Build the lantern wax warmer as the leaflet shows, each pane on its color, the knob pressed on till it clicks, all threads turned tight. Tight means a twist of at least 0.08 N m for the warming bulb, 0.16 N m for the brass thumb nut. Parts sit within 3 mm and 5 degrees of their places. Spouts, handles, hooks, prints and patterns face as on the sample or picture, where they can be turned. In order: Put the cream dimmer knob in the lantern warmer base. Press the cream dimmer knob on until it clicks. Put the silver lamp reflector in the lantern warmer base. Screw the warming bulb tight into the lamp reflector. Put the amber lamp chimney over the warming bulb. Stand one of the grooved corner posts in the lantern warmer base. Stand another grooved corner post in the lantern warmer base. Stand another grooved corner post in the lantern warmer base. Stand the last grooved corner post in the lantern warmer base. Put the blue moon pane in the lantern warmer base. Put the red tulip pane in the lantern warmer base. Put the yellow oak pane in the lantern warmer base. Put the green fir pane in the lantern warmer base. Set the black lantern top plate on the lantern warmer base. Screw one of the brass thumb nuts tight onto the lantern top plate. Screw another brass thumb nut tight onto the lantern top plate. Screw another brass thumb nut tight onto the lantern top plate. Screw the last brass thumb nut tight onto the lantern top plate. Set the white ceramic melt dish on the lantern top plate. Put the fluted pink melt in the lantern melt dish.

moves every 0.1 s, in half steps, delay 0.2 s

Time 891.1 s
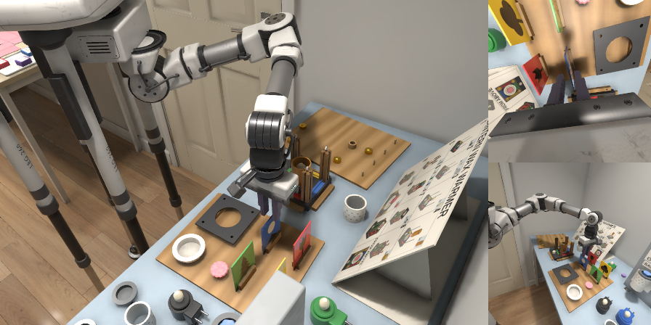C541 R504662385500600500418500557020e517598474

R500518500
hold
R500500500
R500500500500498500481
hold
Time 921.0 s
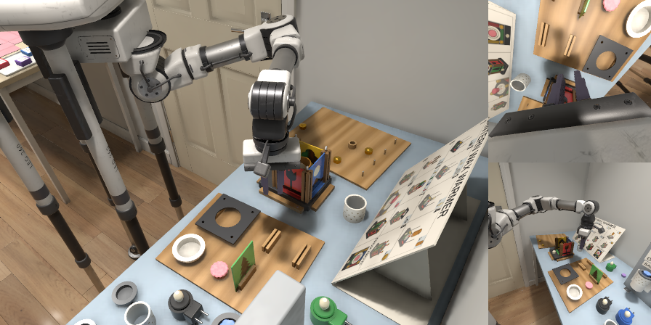C541 R505650391500600501400500505019e517601482

R457500430498538501500
R457502430500540500500
R458502431500540500500
R459504433500538500500
R469514446498530501500
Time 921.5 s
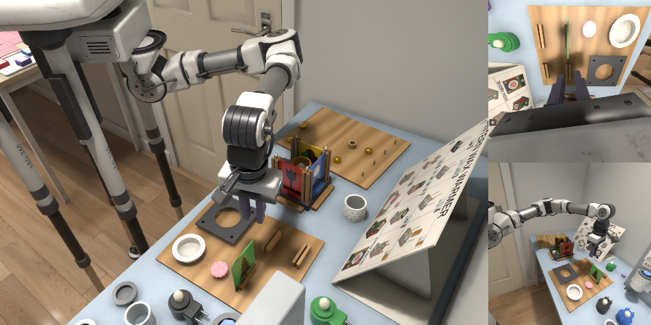C541 R495650374500600500407500536019e516602462

R478524461497520500500
R488532481497510500500
R495530494500504500500
R500518500
R500506500
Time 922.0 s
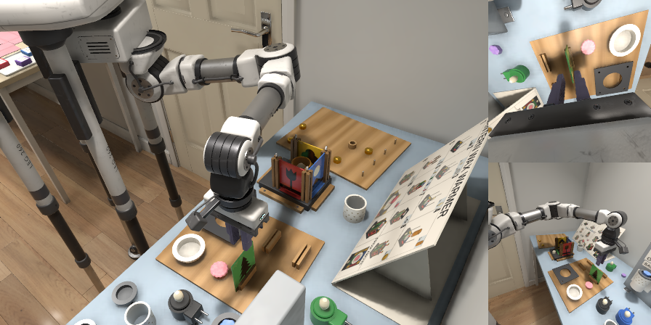C541 R488655362500600500418500557019e514604449

hold
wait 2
R500514500
R500528500
R500544500e504530499
R501548502
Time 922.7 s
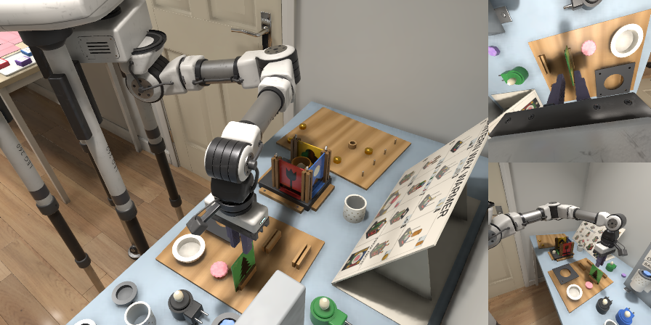C541 R488658362500600500418500557019e514606449

R498544501
R500532500
R500518500
hold
R500500500
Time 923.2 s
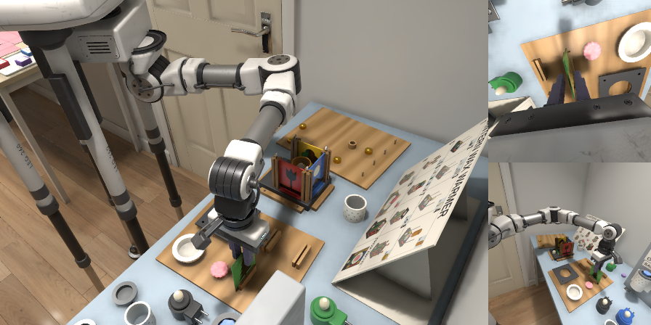C541 R488668362500600500418500557019e515612449

R500500500500500500481
hold
hold
hold
hold
hold
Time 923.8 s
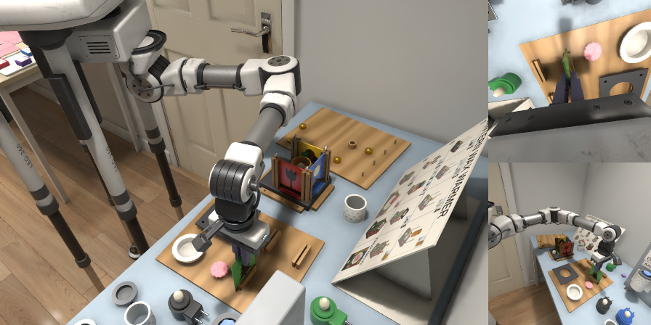C541 R488669362500600500418500557003e515612449

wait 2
R500484500
R501464502
R504444509
R510438523
R520440550500502500500
R531450577
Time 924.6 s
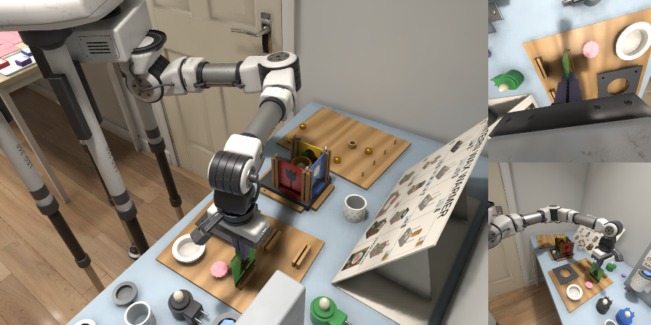C541 R488664362500600500418500557002e515609450

R537454592500502500500
R539456598
R541454600502504499500
R541454600e498472607
R541454600e488460610
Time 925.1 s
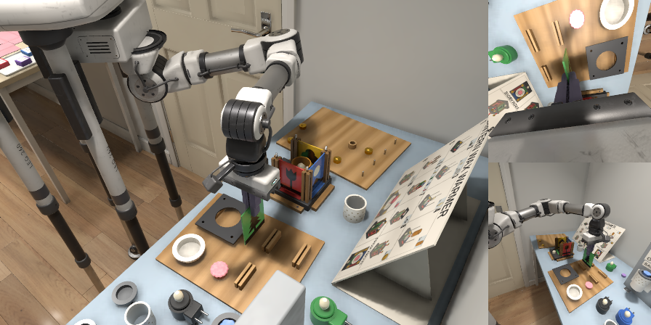C541 R496649382500600499418501558002e517603469

R541454600501502502500e483468606
R541454600501504502500
R541456600
R541458600502502499500e461468600
R541462600502502499500e455468597
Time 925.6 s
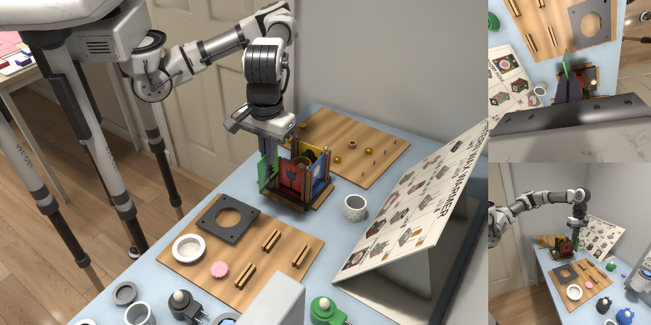C541 R505637407500600499420501560002e514596496

R540468595e458484587
R535482586501502502500e467506575
R528504564e470500556
R517524540e473490541
R506532518502502499500e484494522
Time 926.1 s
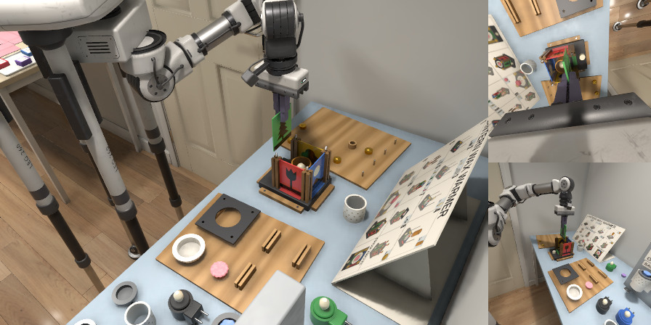C541 R514629430501600500421501561002e504593519

R502530506e496504511
R500520500
hold
hold
hold
